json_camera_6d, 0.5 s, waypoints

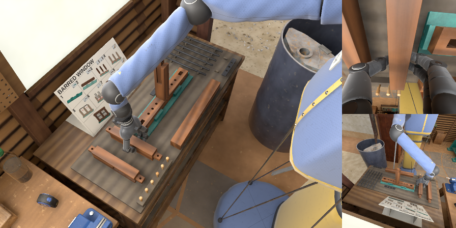R -156 141 1302, 16 62 77, 51 -71 48, 38, tips 0 -31 176, 15 29 178, -15 29 178. Base. Camera 1239, 0 -56 -83
{"arm": {"position": [-0.156, 0.141, 1.302], "rotation": [-0.844, -0.319, 0.431, 0.513, -0.714, 0.477], "gripper": 0.038, "thumb": [0.000, -0.031, 0.176], "index": [0.015, 0.029, 0.178], "middle": [-0.015, 0.029, 0.178]}, "base": [0.000, 0.000, 0.000]}

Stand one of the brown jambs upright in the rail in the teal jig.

{"arm": {"position": [-0.165, 0.092, 1.272], "rotation": [-0.890, -0.453, -0.050, 0.368, -0.779, 0.508], "gripper": 0.023, "thumb": [0.000, -0.008, 0.167], "index": [0.015, 0.010, 0.172], "middle": [-0.015, 0.010, 0.172]}, "base": [0.000, 0.000, 0.001]}
